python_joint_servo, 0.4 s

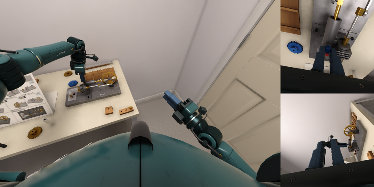R joints -21 34 -17 132 -139 4 -109, 396 -115 202, 81 58 7, 8 1 -100, 17. L joints 84 31 -99 48 -96 86 -53, 594 352 116, -8 22 -97, -95 -32 0, 12. Torso joints 458. Base. Head 0 50. Camera 106 0 561, 64 0 -77, 0 -100 0
right.servo_j([-0.368, 0.590, -0.302, 2.296, -2.429, 0.074, -1.911])
right.gripper.move(0.017)
left.servo_j([1.469, 0.544, -1.735, 0.840, -1.679, 1.495, -0.922])
left.gripper.move(0.012)
torso.move(0.458)
base.move(0.000, 0.000, 0.000)
head.move(0.001, 0.874)

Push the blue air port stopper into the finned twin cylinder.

right.gripper.move(0.018)
left.servo_j([1.470, 0.545, -1.735, 0.842, -1.679, 1.496, -0.921])
left.gripper.move(0.024)
